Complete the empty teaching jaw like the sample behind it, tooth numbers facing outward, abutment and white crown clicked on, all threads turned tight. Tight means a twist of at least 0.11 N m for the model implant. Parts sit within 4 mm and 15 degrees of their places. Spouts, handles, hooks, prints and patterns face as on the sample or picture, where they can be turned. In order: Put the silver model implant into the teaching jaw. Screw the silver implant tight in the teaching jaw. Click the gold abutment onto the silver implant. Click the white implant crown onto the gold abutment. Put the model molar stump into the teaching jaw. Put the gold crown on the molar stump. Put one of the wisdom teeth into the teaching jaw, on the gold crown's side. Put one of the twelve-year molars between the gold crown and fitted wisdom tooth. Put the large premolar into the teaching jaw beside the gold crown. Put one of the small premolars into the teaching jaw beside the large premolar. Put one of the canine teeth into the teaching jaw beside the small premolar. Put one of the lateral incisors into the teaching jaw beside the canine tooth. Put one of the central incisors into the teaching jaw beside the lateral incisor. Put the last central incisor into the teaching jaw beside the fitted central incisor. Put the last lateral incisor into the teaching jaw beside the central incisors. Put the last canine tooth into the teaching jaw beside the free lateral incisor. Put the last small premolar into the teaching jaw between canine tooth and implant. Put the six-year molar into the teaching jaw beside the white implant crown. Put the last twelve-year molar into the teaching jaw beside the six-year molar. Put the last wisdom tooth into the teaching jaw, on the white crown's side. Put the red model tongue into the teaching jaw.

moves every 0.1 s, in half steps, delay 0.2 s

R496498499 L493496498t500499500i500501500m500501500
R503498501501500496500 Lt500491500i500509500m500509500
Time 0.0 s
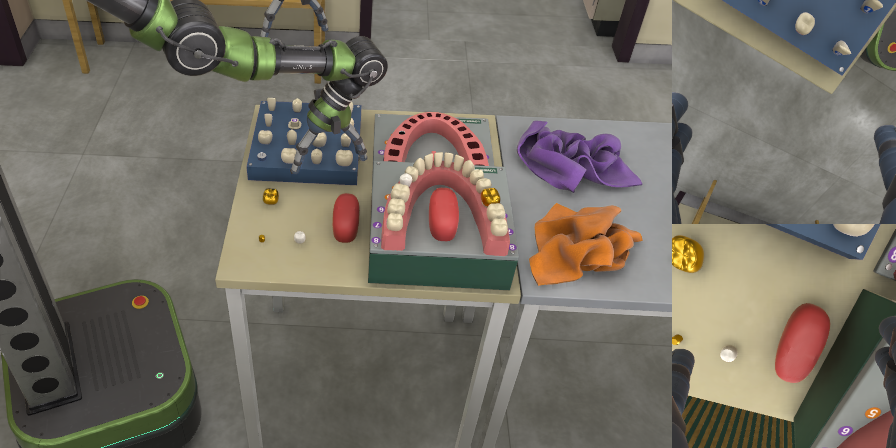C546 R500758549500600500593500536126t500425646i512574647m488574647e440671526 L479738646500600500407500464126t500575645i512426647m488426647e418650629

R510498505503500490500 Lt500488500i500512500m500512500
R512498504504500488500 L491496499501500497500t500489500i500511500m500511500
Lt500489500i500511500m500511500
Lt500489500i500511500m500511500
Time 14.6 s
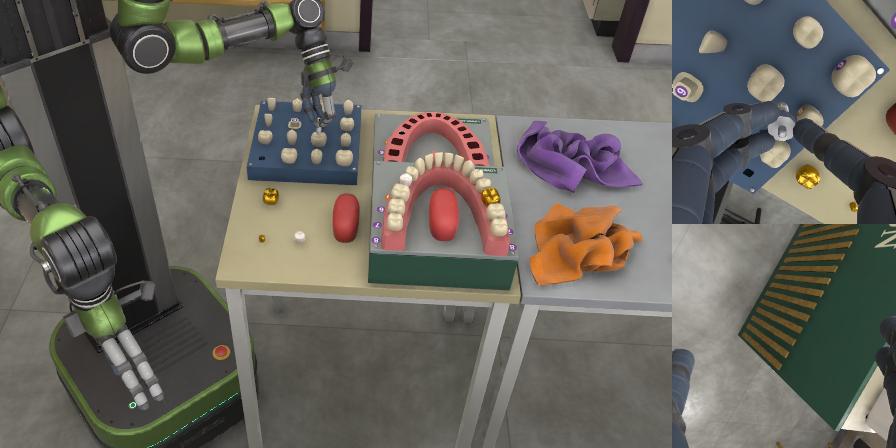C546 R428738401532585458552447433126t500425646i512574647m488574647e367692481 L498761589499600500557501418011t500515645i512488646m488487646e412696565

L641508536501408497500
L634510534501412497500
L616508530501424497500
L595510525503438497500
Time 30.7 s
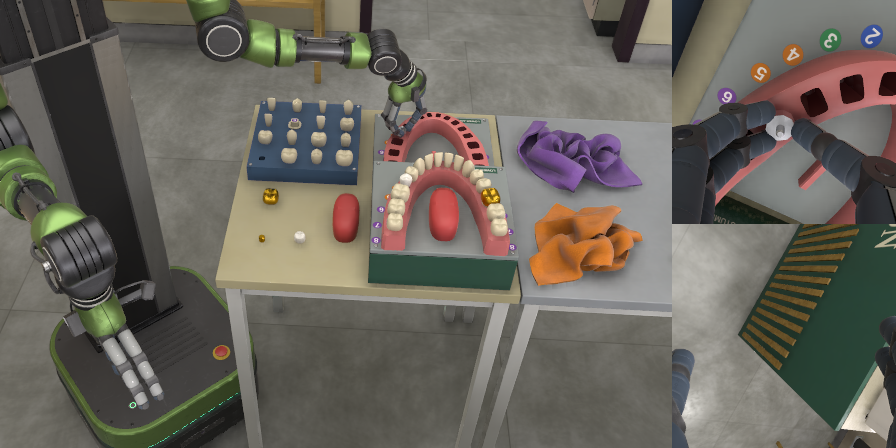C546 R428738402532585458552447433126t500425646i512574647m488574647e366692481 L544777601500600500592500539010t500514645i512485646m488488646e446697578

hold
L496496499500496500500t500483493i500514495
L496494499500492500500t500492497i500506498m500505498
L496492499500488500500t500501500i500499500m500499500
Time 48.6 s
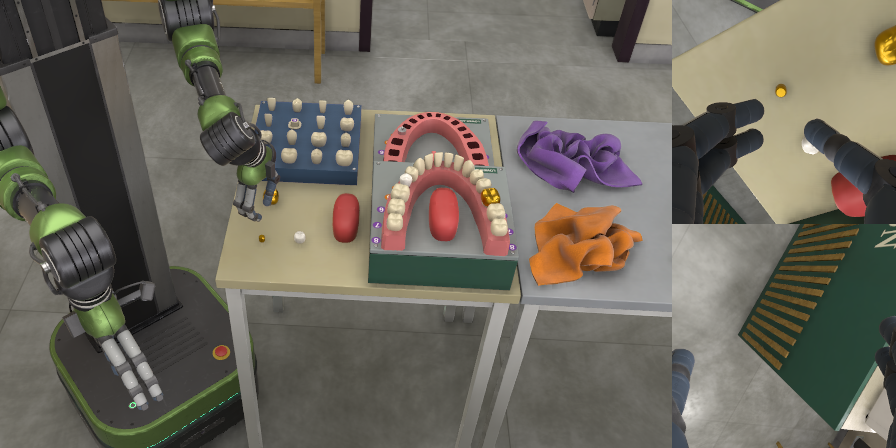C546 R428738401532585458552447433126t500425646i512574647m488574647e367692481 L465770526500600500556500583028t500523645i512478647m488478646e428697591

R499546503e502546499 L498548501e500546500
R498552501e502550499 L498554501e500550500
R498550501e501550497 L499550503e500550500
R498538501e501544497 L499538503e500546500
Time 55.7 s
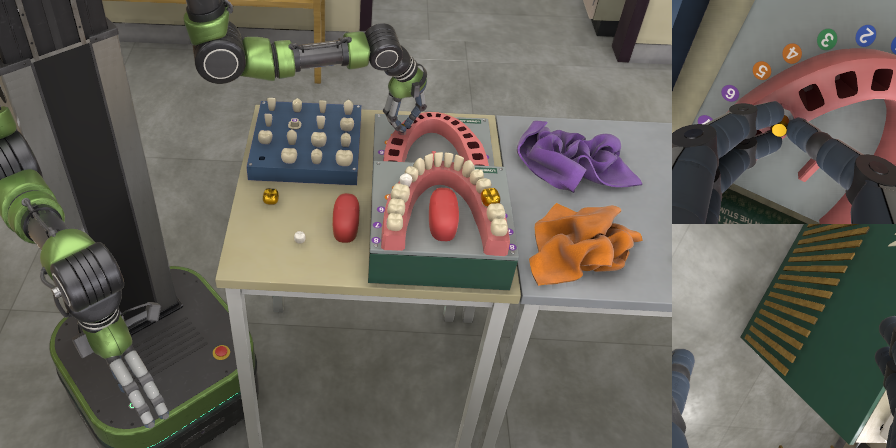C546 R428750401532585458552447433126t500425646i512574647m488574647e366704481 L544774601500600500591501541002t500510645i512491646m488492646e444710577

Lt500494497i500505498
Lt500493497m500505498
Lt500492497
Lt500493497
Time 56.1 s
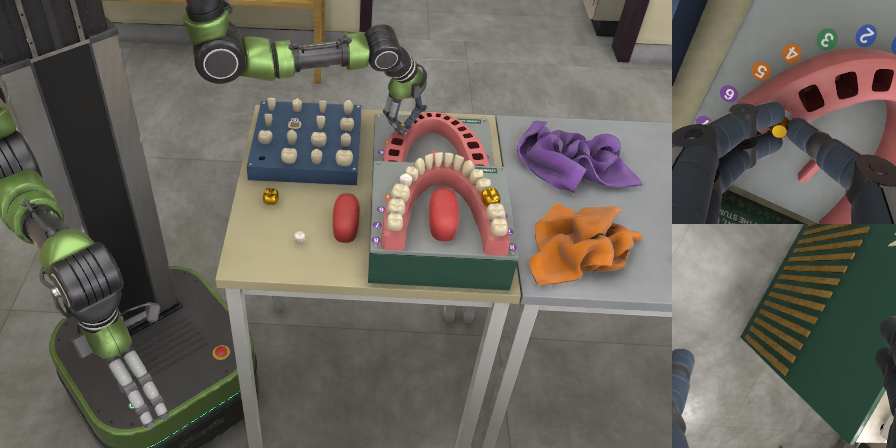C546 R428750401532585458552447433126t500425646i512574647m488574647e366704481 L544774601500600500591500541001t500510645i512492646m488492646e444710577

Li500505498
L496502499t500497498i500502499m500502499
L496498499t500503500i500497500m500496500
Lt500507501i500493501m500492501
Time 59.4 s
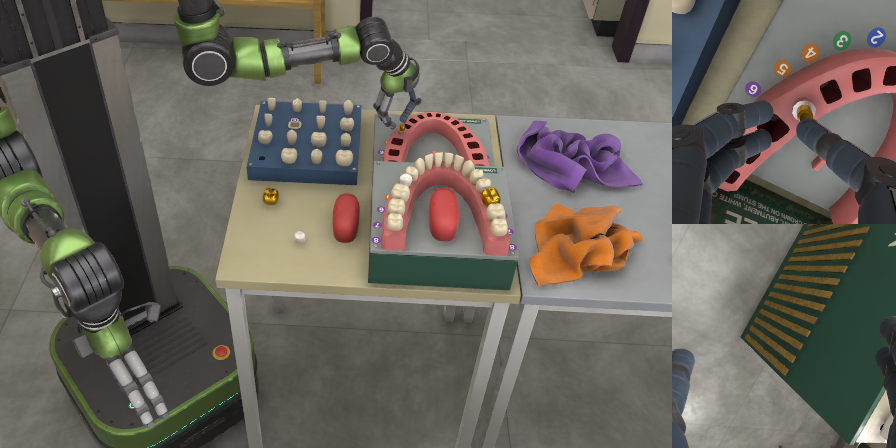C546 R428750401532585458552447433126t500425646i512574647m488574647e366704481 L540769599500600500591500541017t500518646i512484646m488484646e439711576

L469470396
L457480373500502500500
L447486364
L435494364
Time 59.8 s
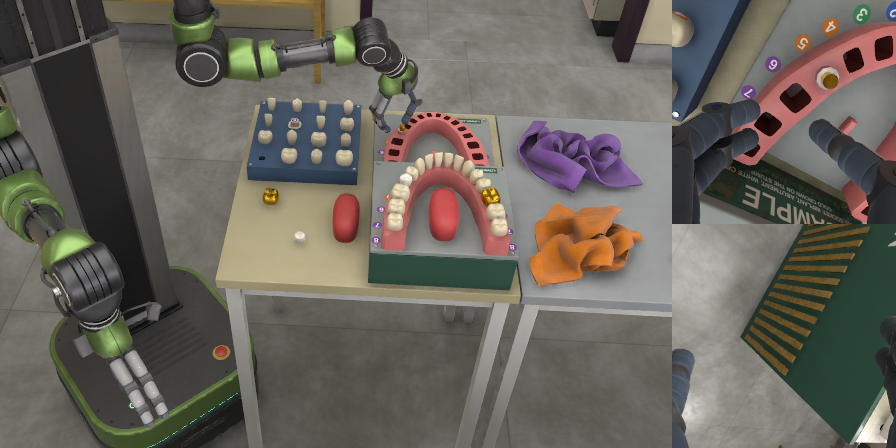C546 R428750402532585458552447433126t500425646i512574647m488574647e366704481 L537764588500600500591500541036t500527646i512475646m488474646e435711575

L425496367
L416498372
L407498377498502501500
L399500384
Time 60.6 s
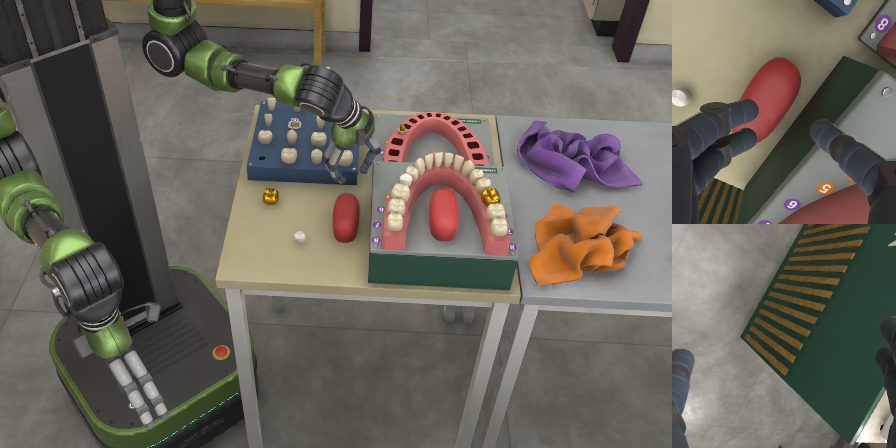C546 R428750401532585458552447433126t500425646i512574647m488574647e366704481 L510762542501600501592499540037t500528646i512474646m488473647e421710583

L402578441499502503500
L432586462
L462578481
L483550493
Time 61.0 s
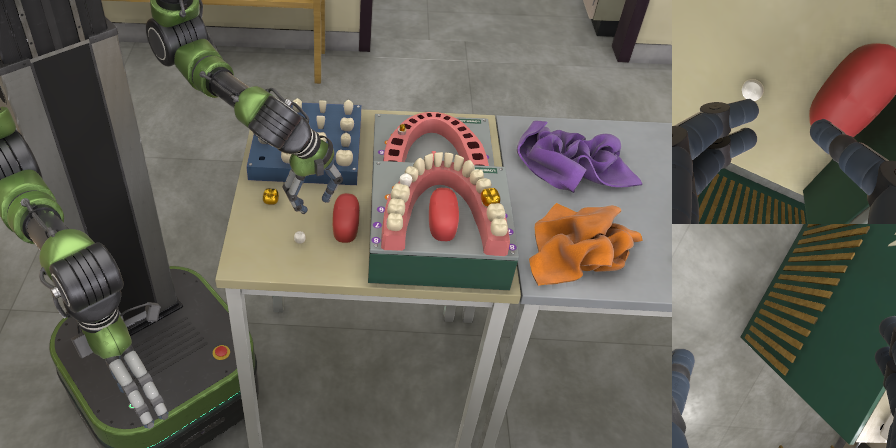C546 R428750401532585458552447433126t500425646i512574647m488574647e366704481 L490770528501600501592499540037t500528646i512474646m488473647e422709590

hold
L496506501498500501500
hold
hold
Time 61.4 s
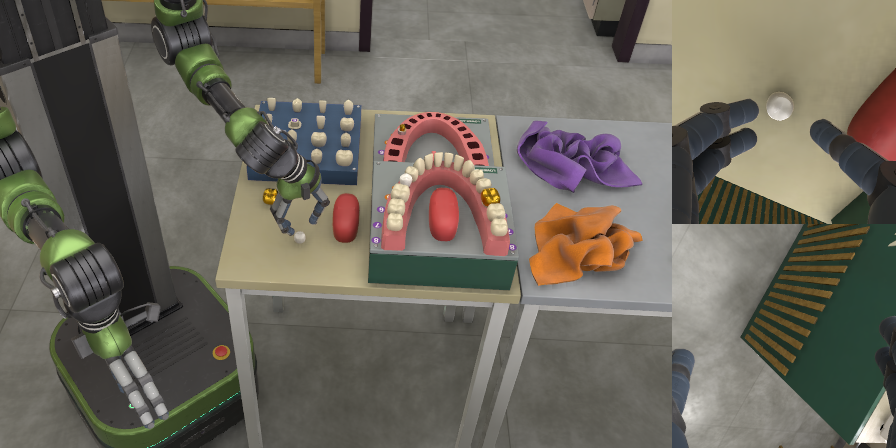C546 R428750401532585458552447433126t500425646i512574647m488574647e366704481 L485780525500600501592499539037t500528646i512474646m488473647e424709590

L501516502
L501532502
L501540502
L499534503
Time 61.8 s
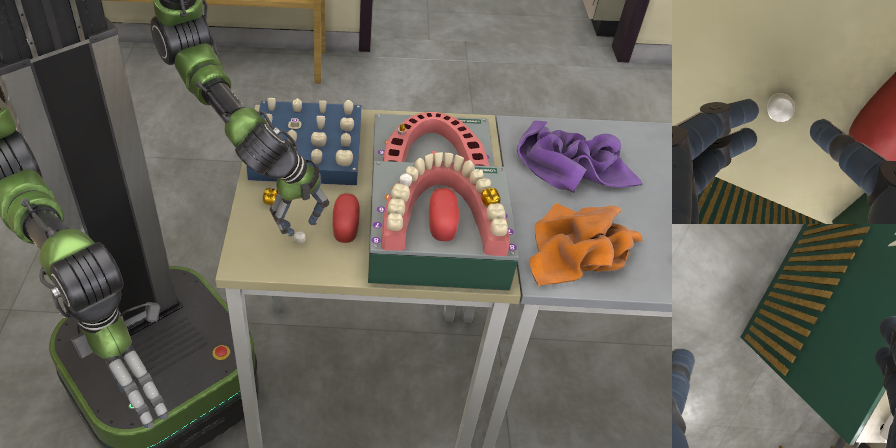C546 R428750401532585458552447433126t500425646i512574647m488574647e366704481 L485781525500600500592500539037t500528646i512474646m488473647e424709590

L499522503
hold
hold
hold
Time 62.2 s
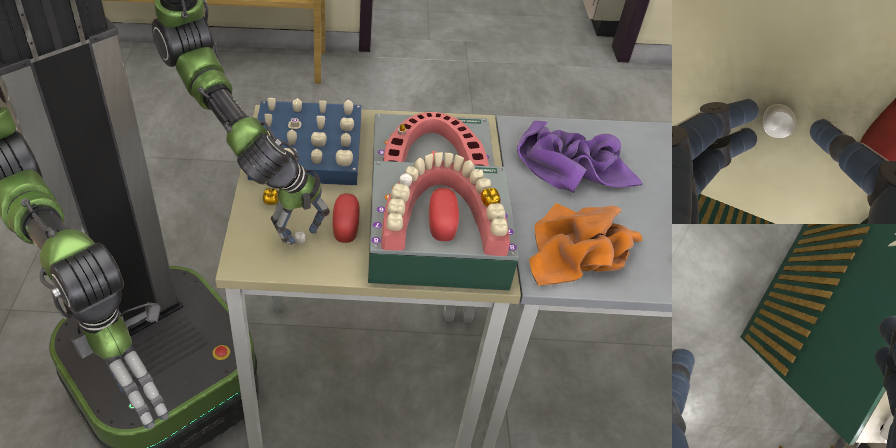C546 R428751401532585458552447433126t500425646i512574647m488574647e366704481 L485787525500600500592500539037t500528646i512474646m488473647e424709589

L498502501t500495500i500504500m500504500
L498504501t500494500i500505500m500505500
hold
Lt500494500i500505500m500505500
Lt500494500i500505500m500505500
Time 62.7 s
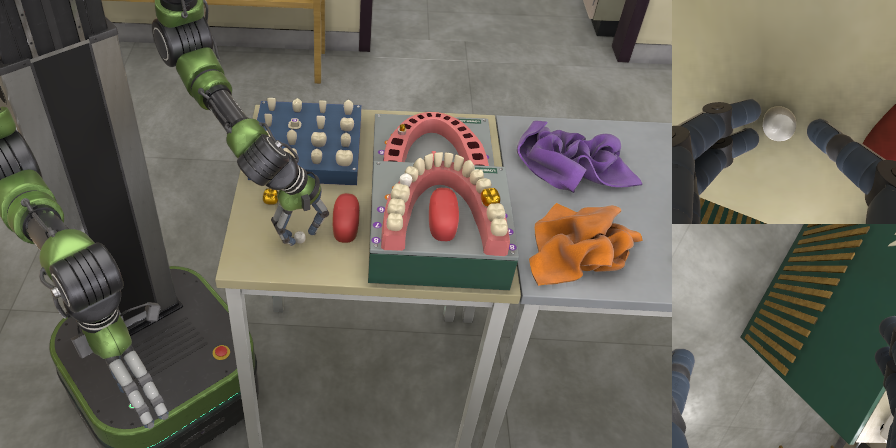C546 R428750401532585458552447433126t500425646i512574647m488574647e366704481 L485788525500600500592500539031t500524646i512476646m488476646e424709589

Lt500494500i500505500m500505500
Lt500494500i500505500m500505500
Lt500494500i500505500m500505500
Lt500496498i500502499m500502499
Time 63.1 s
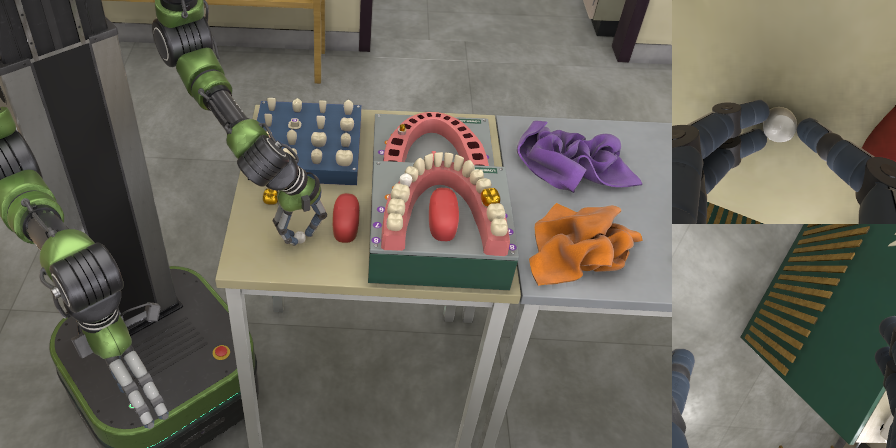C546 R428750401532585458552447433126t500425646i512574647m488574647e366704481 L485789525500600500592500539019t500517646i512482647m488481647e424709589

Lt500490495i500507497m500507497
Lt500485492i500512495m500512495
Lt500484492i500513495m500513495
Lt500485493i500514495m500513495
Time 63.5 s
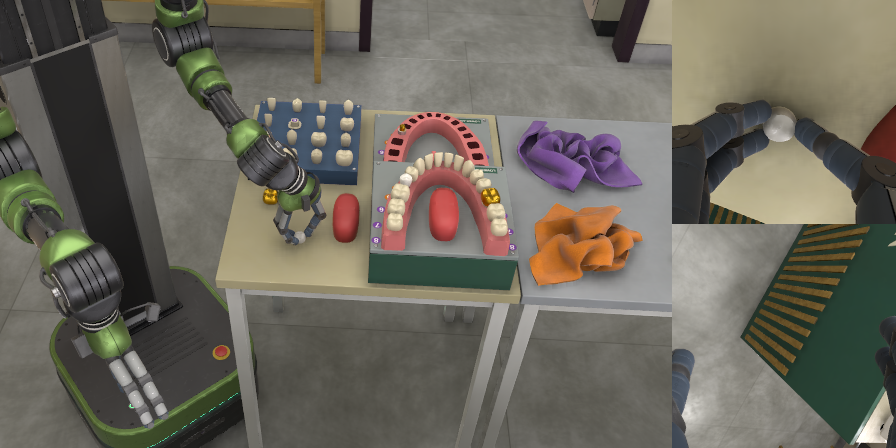C546 R428750401532585458552447433126t500425646i512574647m488574647e366704481 L485788525500600500592500539016t500515645i512483647m488483647e424709589

L498496501t500486494
L498494501
L499490503
L502480506500496500500
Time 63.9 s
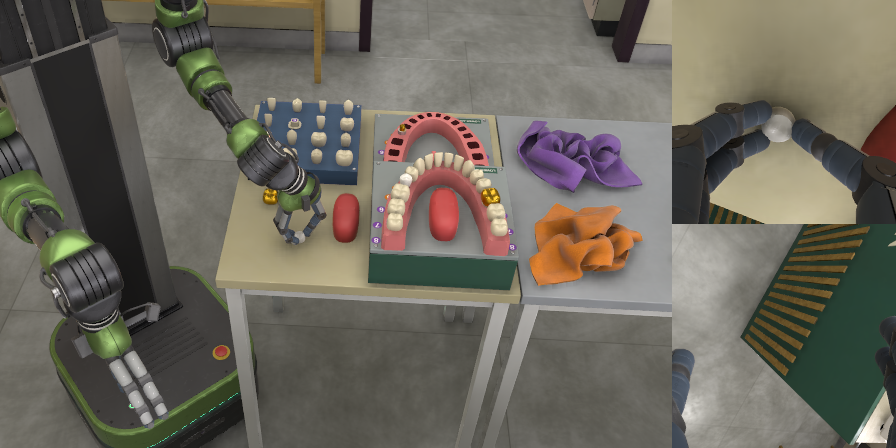C546 R428750401532585458552447433126t500425646i512574647m488574647e366704481 L485788525500600500592500539013t500513644i512483646m488483646e424709589

L508468512500488500500
L524456532500476500500
L541448558500462500500
L564446588500448500500
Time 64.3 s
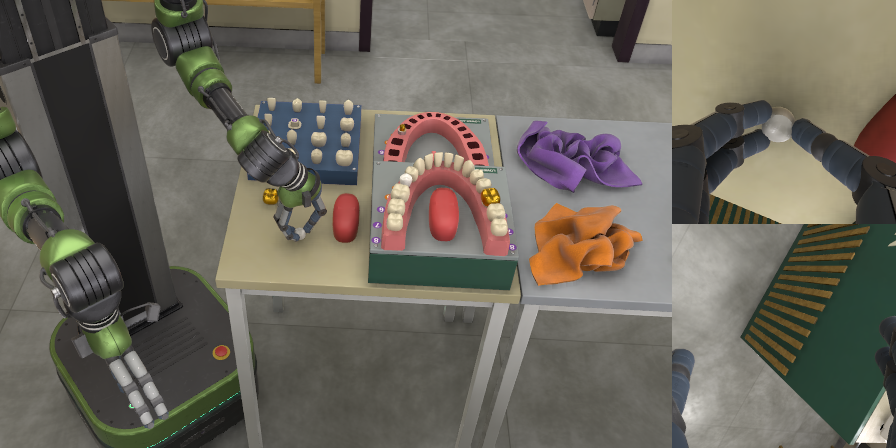C546 R428750401532585458552447433126t500425646i512574647m488574647e366704481 L486785526500600500591500542013t500513644i512483646m488483646e424709589

L582448609500436500500
L593454623500430500500
L597458630502428499500
L598460632502428499500
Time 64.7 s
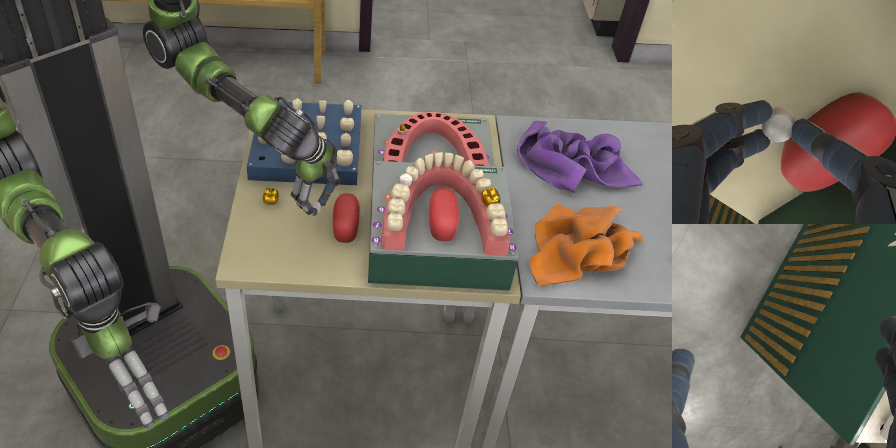C546 R428750401532585458552447433126t500425646i512574647m488574647e366704481 L496776539500600499575501566013t500513644i512483646m488483646e421709587

L600460631502428499500
L600460631502428499500
L598460632502428499500
L598462632502428499500
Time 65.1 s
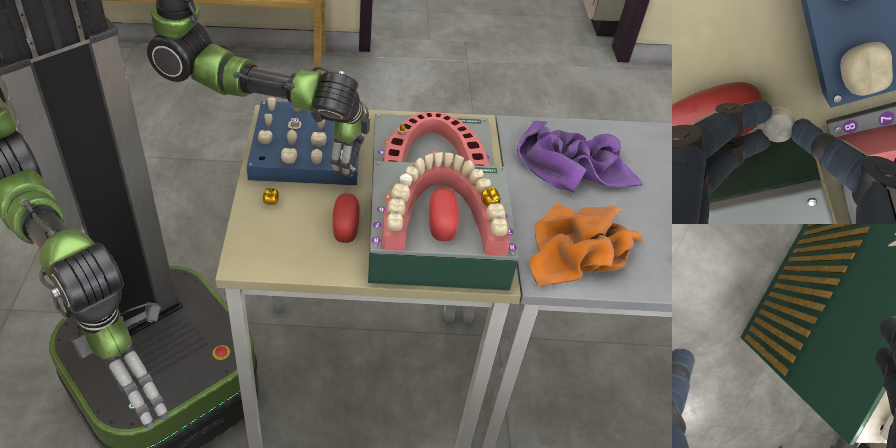C546 R428750401532585458552447433126t500425646i512574647m488574647e366704481 L513769562500600499540501592013t500513644i512483646m488483646e426710578

L597468630502428499500
L595484624503430501500t500487495i500515494m500514495
L586502615503436501500
L560524583503450501500
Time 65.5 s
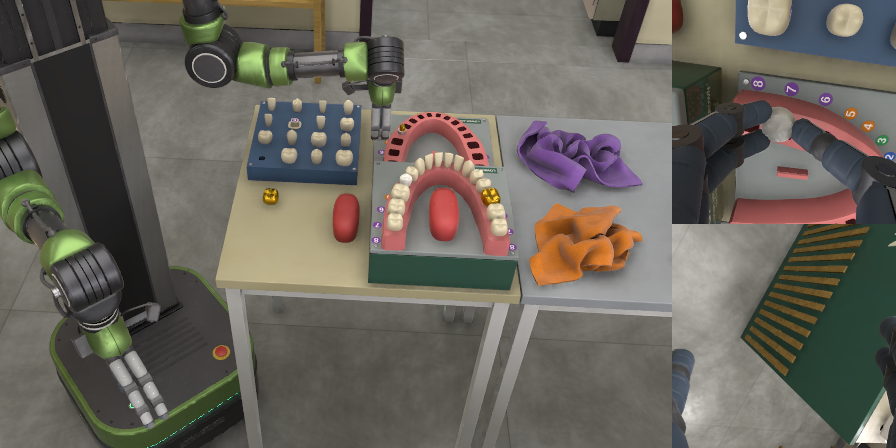C546 R428750401532585458552447433126t500425646i512574647m488574647e366704481 L531763585500600499497501600013t500513644i512483646m488483646e445710574

L534536550502464499500
L511530520
L502514506
hold
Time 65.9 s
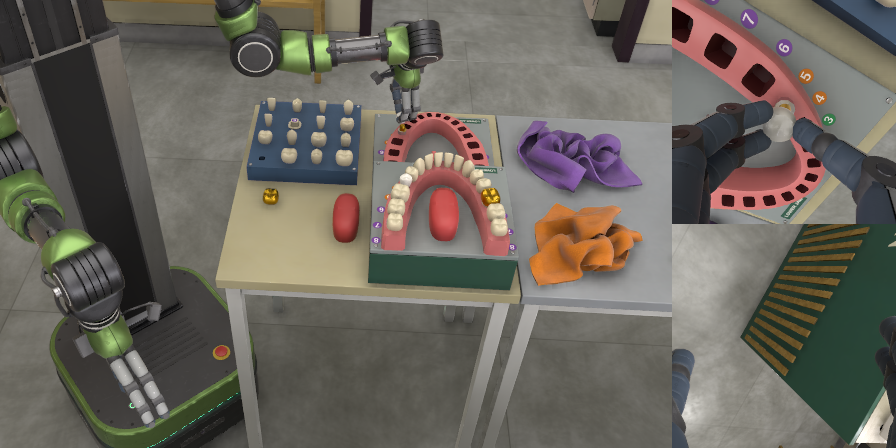C546 R428750402532585458552447433126t500425646i512574647m488574647e366704481 L543766601499600499464501593013t500514645i512484646m488484646e463706578

hold
hold
L498506501
L498514501
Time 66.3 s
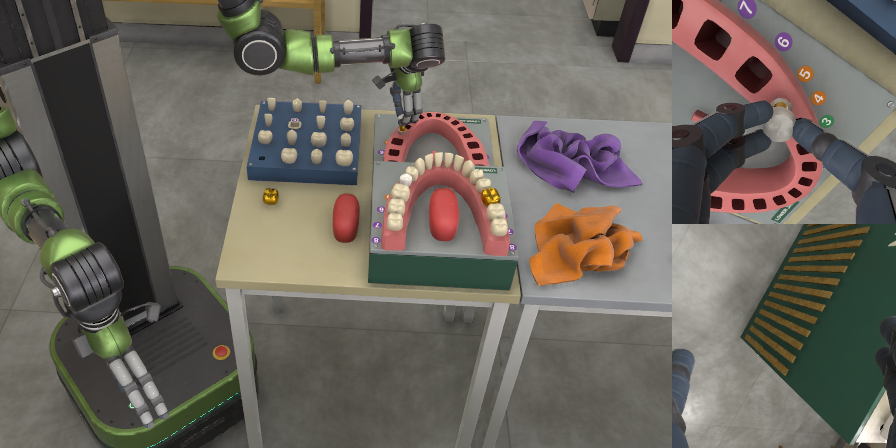C546 R428750401532585458552447433126t500425646i512574647m488574647e366704481 L543768601500600500461500592013t500514645i512484646m488484646e464705578

L498520501
L498518501
L498516501
L498514501
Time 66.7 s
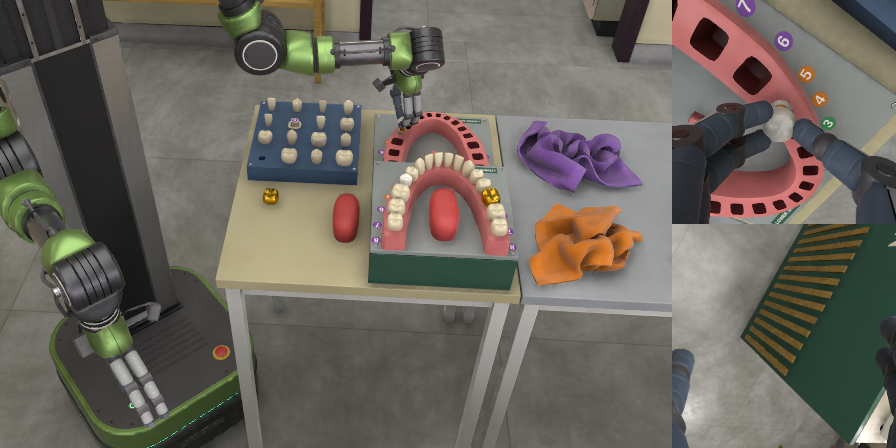C546 R428750402532585458552447433126t500425646i512574647m488574647e366704481 L544770601500600500462500592013t500514645i512484646m488484646e465705578

hold
hold
hold
hold
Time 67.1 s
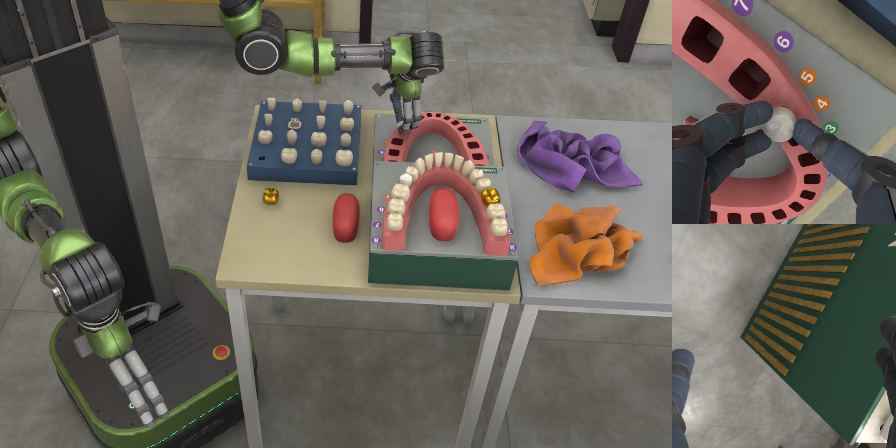C546 R428750401532585458552447433126t500425646i512574647m488574647e366704481 L544773601500600500462500592013t500514645i512484646m488484646e465705578

Lt500489496i500510496m500509497
Lt500496499i500504499m500503499
Lt500501500i500499500m500499500
Lt500502500i500498500m500498500
Lt500503500i500497500m500497500
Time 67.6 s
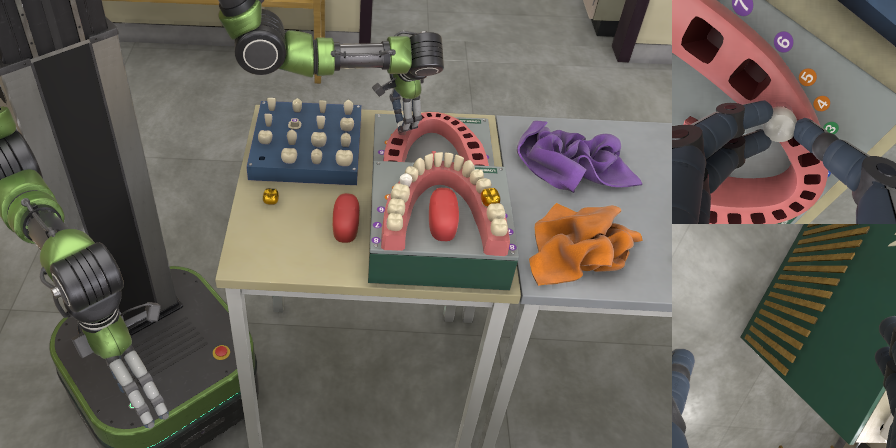C546 R428750401532585458552447433126t500425646i512574647m488574647e366704481 L544773601500600500462500592015t500515645i512484646m488484646e465705578

Lt500504500i500496500m500496500
Lt500508500i500492500m500492500
Lm500495500
Li500497500
hold
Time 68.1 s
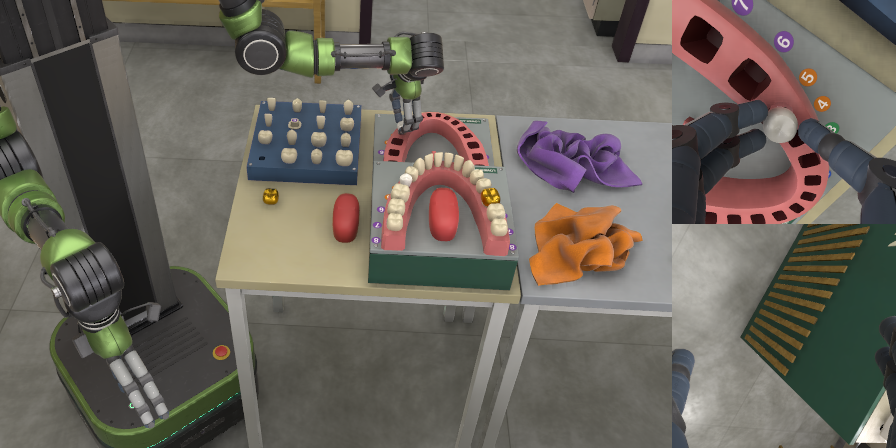C546 R428750401532585458552447433126t500425646i512574647m488574647e366704481 L544773601500600500462500592024t500520645i512479646m488479646e465705578

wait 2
L498496501
L498494501
L496490499
L490474501
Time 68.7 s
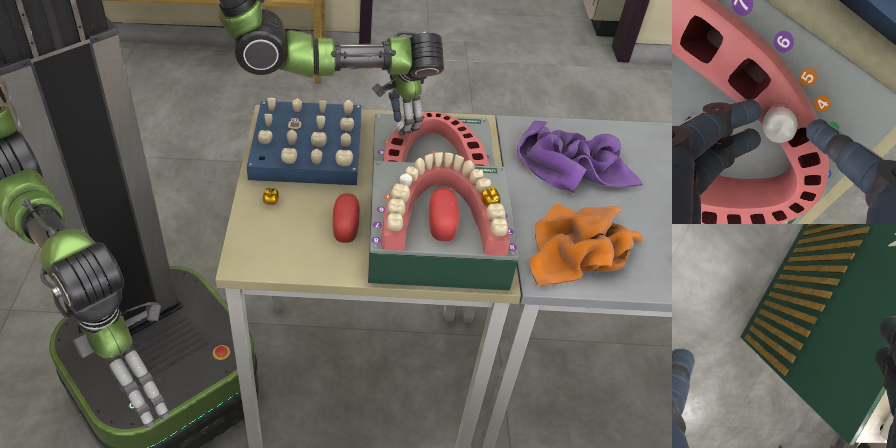C546 R428750402532585458552447433126t500425646i512574647m488574647e366704481 L544773601500600500462500592032t500525645i512476646m488476646e465705578

L476460504500504500500
L442456509500508500500
L404464516500512500500
L372482520500516500500
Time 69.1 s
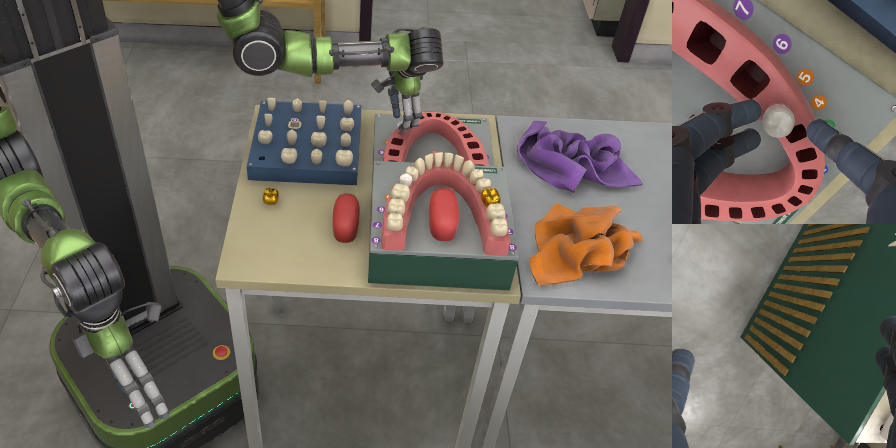C546 R428750402532585458552447433126t500425646i512574647m488574647e366704481 L542770602500600500462500593032t500525645i512476646m488476646e463706578

L356500524500518500500
L350514524500518500500
L352522523500516500500
L352526523502516499500
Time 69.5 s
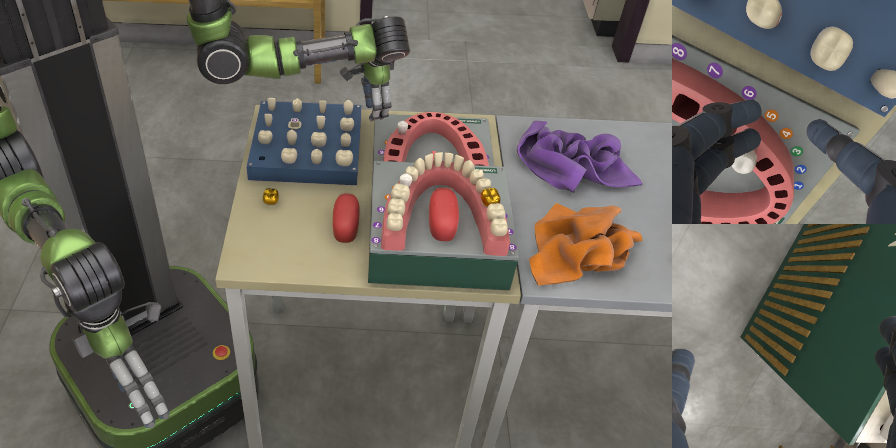C546 R428750402532585458552447433126t500425646i512574647m488574647e366704481 L523766605500600499471501596032t500525645i512476646m488476646e442710577

L356530524502516499500
L366530522500516500500
L386532518500514500500
L420534513500510500500
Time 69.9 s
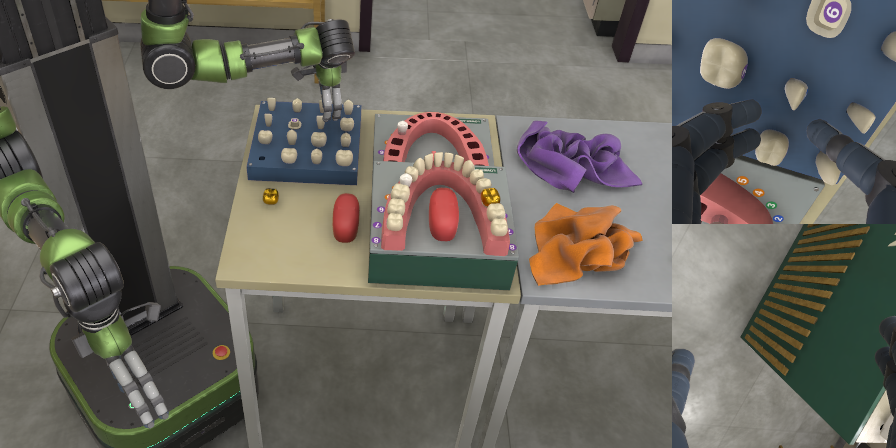C546 R428750401532585458552447433126t500425646i512574647m488574647e366704481 L497770609500600500481500598032t500525645i512476646m488476646e416709571

L454536507
L480526505
L492514503501502502500
hold
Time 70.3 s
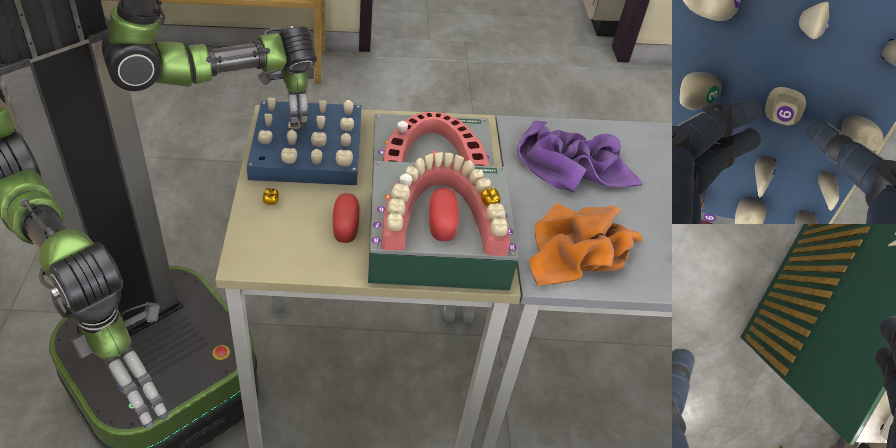C546 R427750401532585458552447433126t500425646i512574647m488574647e367704481 L481776611501600499487501599032t500525645i512476646m488476646e404705564

hold
hold
L496502501t500496500i500503500m500503500
L497504503m500504500
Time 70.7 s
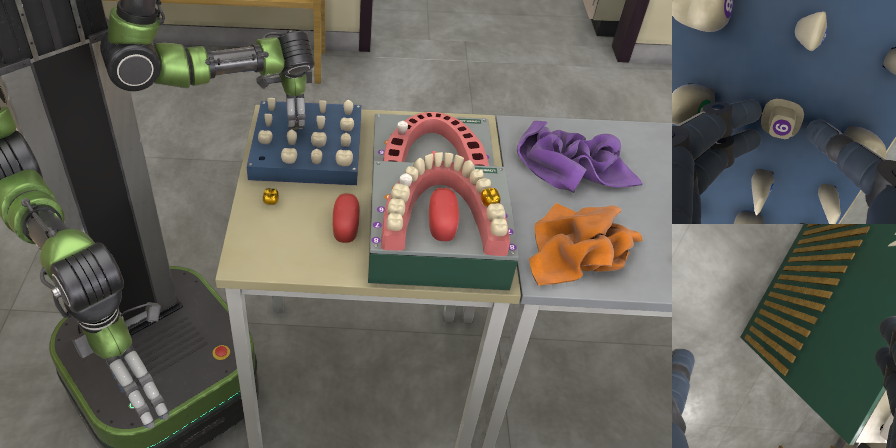C546 R428750401532585458552447433126t500425646i512574647m488574647e367704481 L480778611500600500488500599032t500525645i512476646m488476646e403705564

Lt500496500i500504500
Lt500496500i500504500m500504500
Lt500496500m500504500
Lt500496500i500504500m500504500
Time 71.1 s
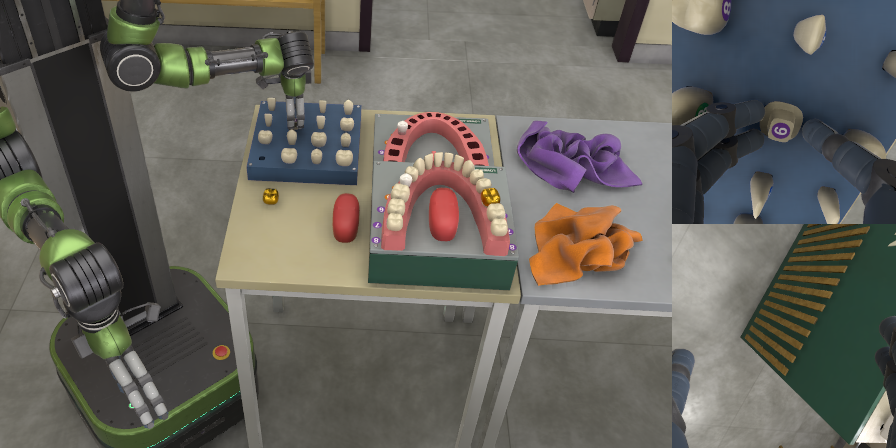C546 R428750401532585458552447433126t500425646i512574647m488574647e366704481 L479778612500600500488500599027t500522645i512478646m488479646e403705563

Lt500496500m500504500
Lt500496500i500504500m500504500
Lt500496500m500504500
Lt500496500i500504500m500504500
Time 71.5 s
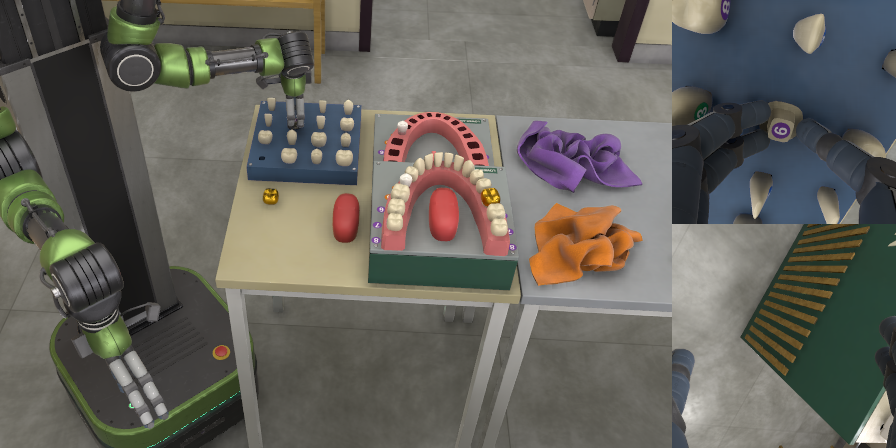C546 R428750401532585458552447433126t500425646i512574647m488574647e366704481 L479779612500600500488500599017t500517645i512483646m488483646e403705563

L498498501t500501500i500504501m500499500
L498494501t500501500i500501501
L498482501t500494498i500502499m500505499
L501464502t500488495i500505497m500509497
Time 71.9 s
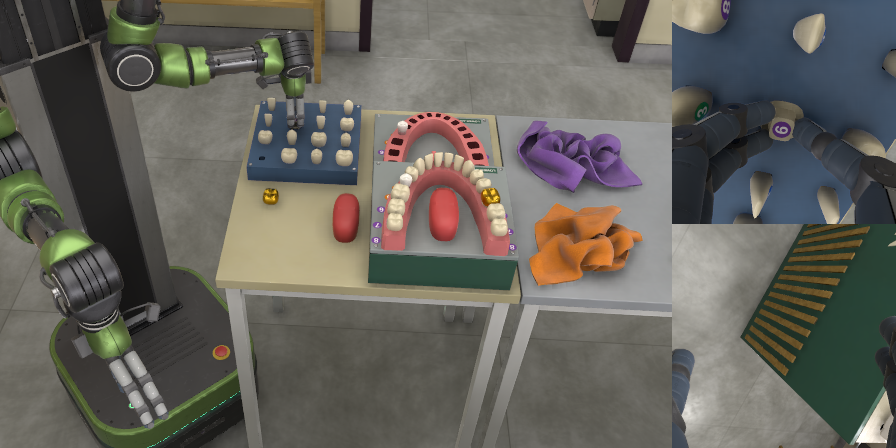C546 R428750401532585458552447433126t500425646i512574647m488574647e366704481 L479778612500600500488500599012t500515646i512486647m488485647e403705563

L503438501500508500500t500492497i500504498m500506498
L508412499500516500500t500493497i500506497m500506497
L530388494500530500500t500492497i500508497m500508497
L557380489500540500500
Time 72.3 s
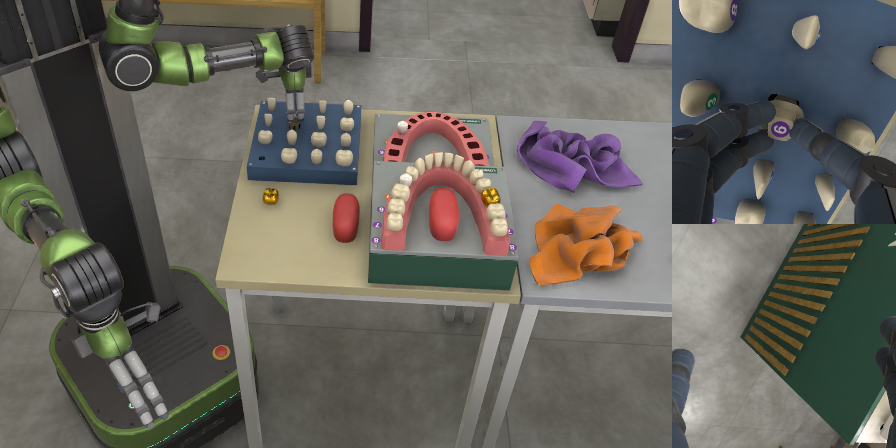C546 R428750401532585458552447433126t500425646i512574647m488574647e366704481 L480773612500600500489500599010t500512645i512486646m488486646e402705563

L595402482500548500500t500491496m500509497
L627438476500550500500t500489496i500509497m500510497
L647476471500550500500t500488495i500510496m500511496
L654500469499550498500i500511496
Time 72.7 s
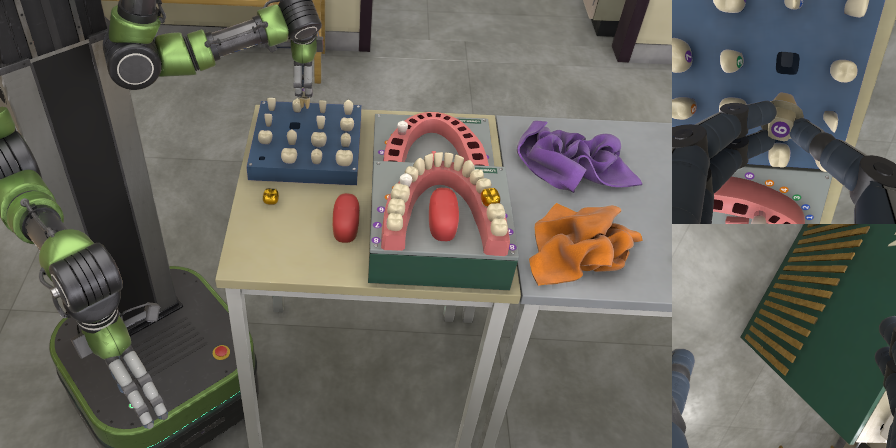C546 R427750401532585458552447433126t500425646i512574647m488574647e367704481 L489753610500600500511500599009t500512645i512486646m488486646e405706567

L654514469499550498500t500488495
L653518467497550499500
L654520469499550498500
L654520469499550498500
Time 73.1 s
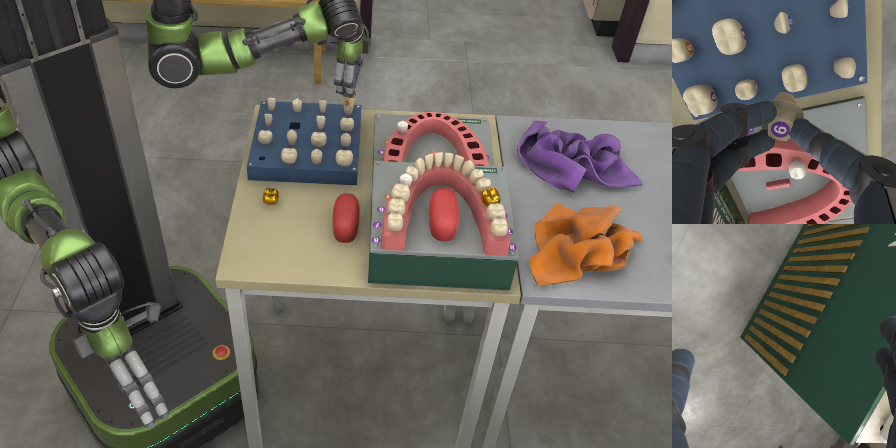C546 R428750401532585458552447433126t500425646i512574647m488574647e367704481 L516751604499600500541500591009t500512644i512486646m488487646e425710574

L654520469499550498500
L654520469499548498500
L654522469499548498500
L652524469499548496500
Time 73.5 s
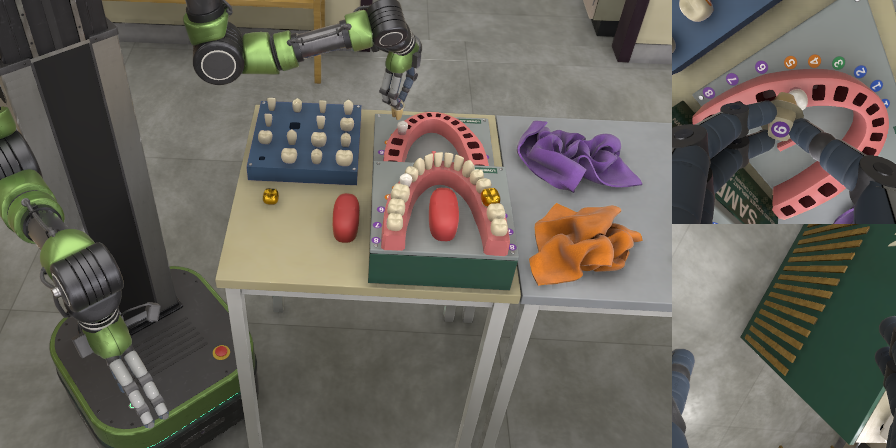C546 R428750401532585458552447433126t500425646i512574647m488574647e366704481 L543755598499600501567500574009t500512644i512486646m488487646e447710577

L642524471499548496500
L628526473499544496500
L595530480499534498500
L559530488497522499500
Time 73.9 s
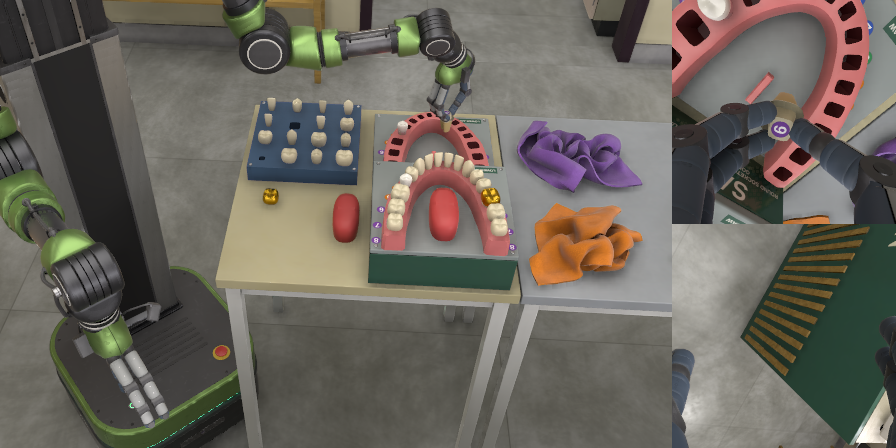C546 R428750401532585458552447433126t500425646i512574647m488574647e366704481 L571760592499600501586501551009t500512645i512486646m488487646e470703578

L528522495
L509510501499504498500
Lt500490496i500508497m500510496
L496498501t500492497i500507497m500508496
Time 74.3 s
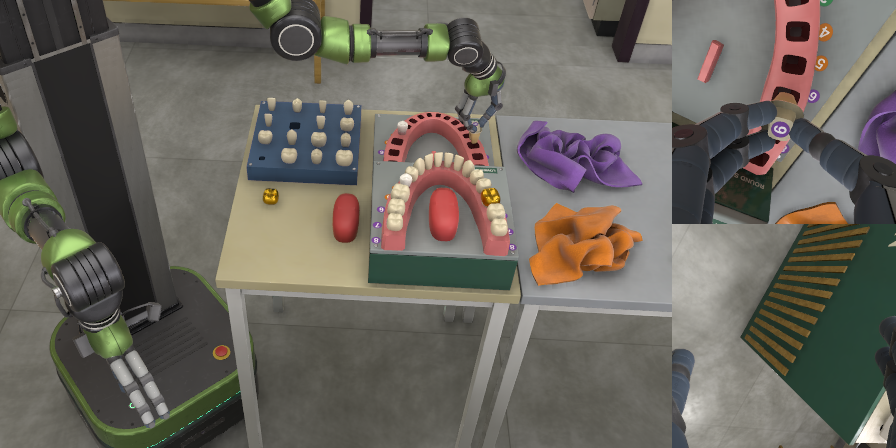C546 R428750402532585458552447433126t500425646i512574647m488574647e366704481 L585765589499600500593501536009t500512645i512486646m488487646e483696578

L496498501499500498500
Lm500508497
L498498501i500507498
L497502499498500501500
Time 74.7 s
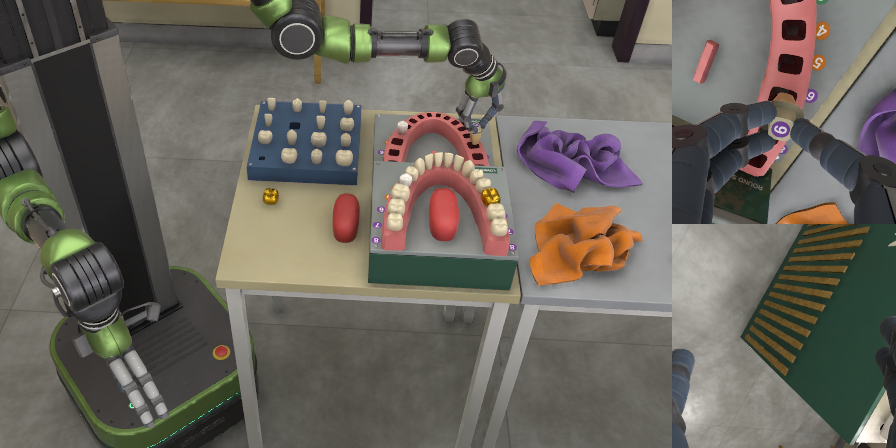C546 R428750402532585458552447433126t500425646i512574647m488574647e366704481 L585765589500600500594500535009t500512645i512486646m488487646e483696578

L497508499497500503500
L497512499497502503500
L498518501
L496526501
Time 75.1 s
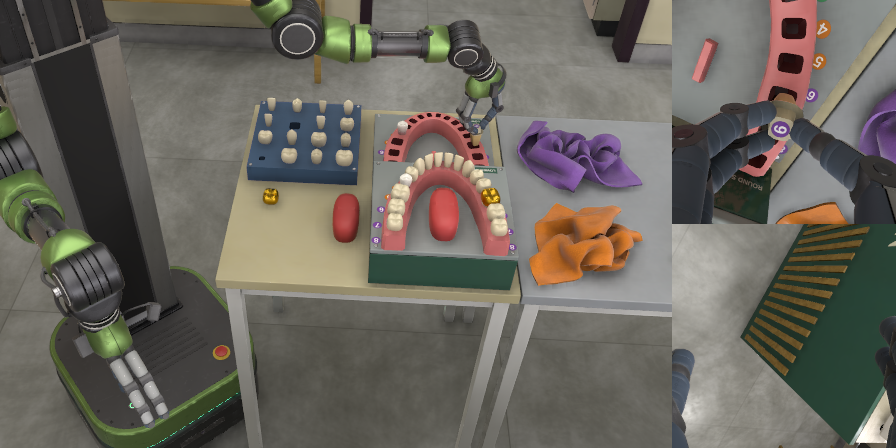C546 R428750402532585458552447433126t500425646i512574647m488574647e366704481 L585766589499600499594501535009t500512645i512486646m488487646e484696579

L496532501
L496534501
L498534501
L497534499
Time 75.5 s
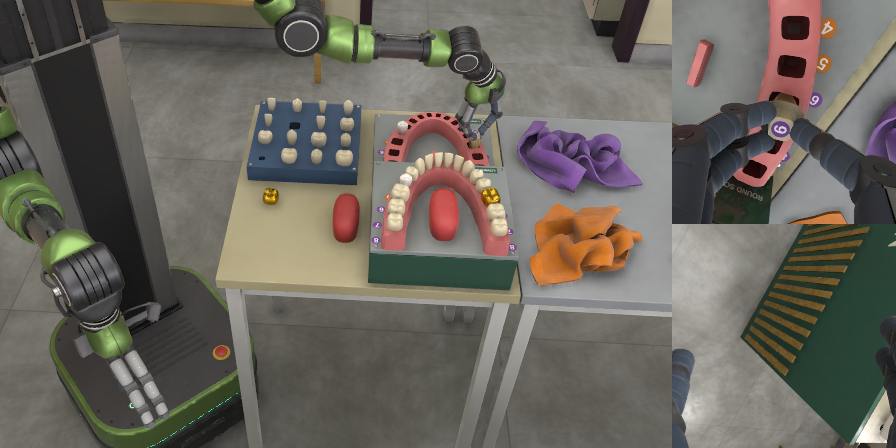C546 R428750402532585458552447433126t500425646i512574647m488574647e366704481 L585771589498600498594502535009t500512645i512486646m488487646e485695579

L497532499
L497522499
Lt500491497i500509497m500510496
Lt500490496m500511496
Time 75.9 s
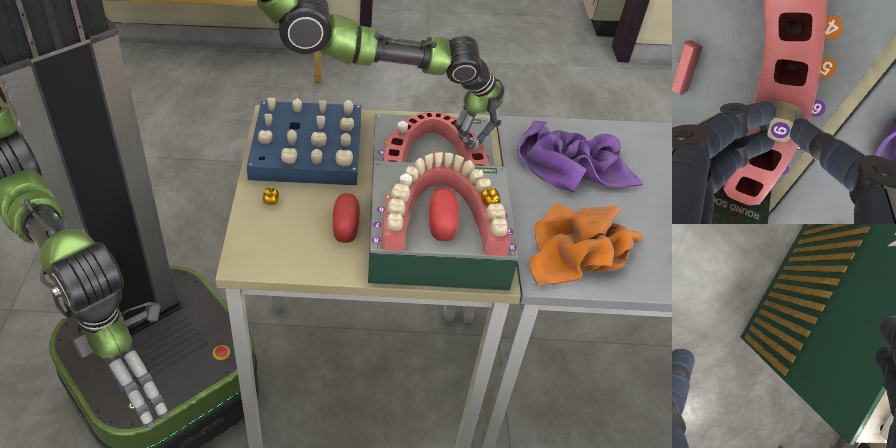C546 R428750401532585458552447433126t500425646i512574647m488574647e366704481 L586776589498600498594502535009t500512644i512486646m488486646e488693579

Lt500489495i500510496m500512495
Lt500487494m500511496
Lt500491496i500508497m500508497
L494508502t500497499i500503499m500503499
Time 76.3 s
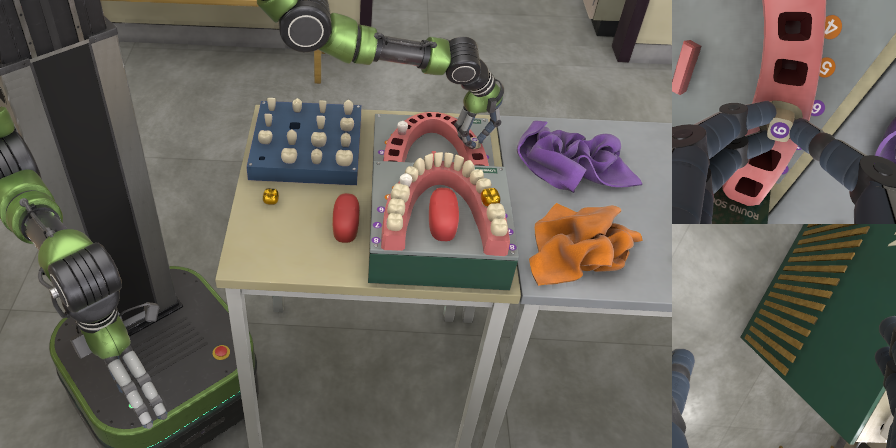C546 R427750401532585458552447433126t500425646i512574647m488574647e366704481 L586776589499600499594501535009t500512644i512486646m488486646e488693579

L494498502t500501500i500500501m500499500
L494496502t500503500i500498500m500498500
L496490499t500503500i500497500m500497500
L496466499t500504500i500496500m500496500
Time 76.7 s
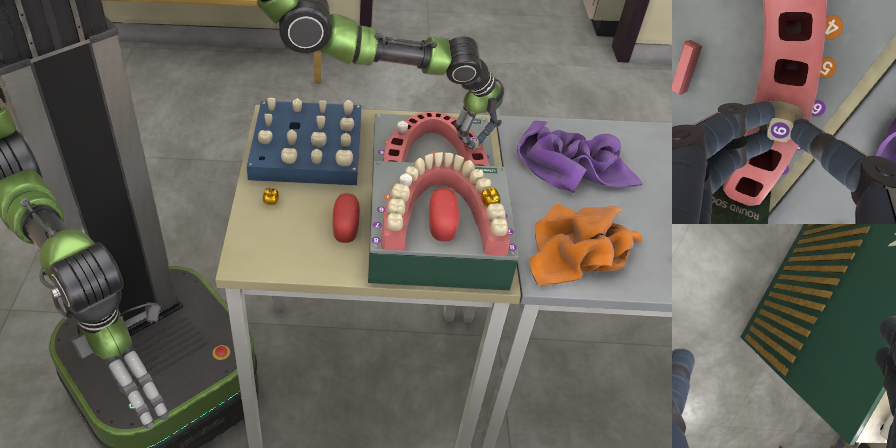C546 R428751401532585458552447433126t500425646i512574647m488574647e366704481 L586776589498600498594502535011t500513644i512485646m488485646e488693579

L492436494t500514501i500486501m500486501
L487398479499502498500t500516501i500486501m500485501
L478374459500504500500m500488501
L463370430500506500500t500507500
